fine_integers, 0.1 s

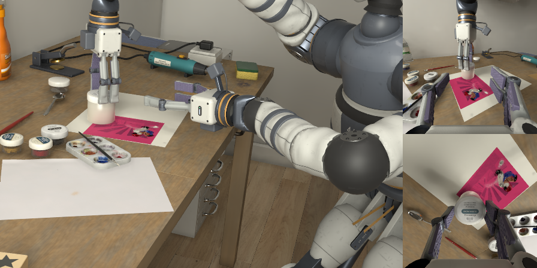R 480 -389 71, 0 0 -100, -5 100 0, 63. L 401 -231 105, 40 -91 -11, -92 -40 1, 84. Camera 919 773 478, -48 -79 -37, -87 49 10
48037,-38851,7119,-857,31398,37,6299,40065,-23055,10496,16027,-10433,14290,8449

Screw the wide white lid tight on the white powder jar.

47442,-37839,9484,-4497,31079,22,5318,40566,-24270,10240,16019,-10433,14295,8452
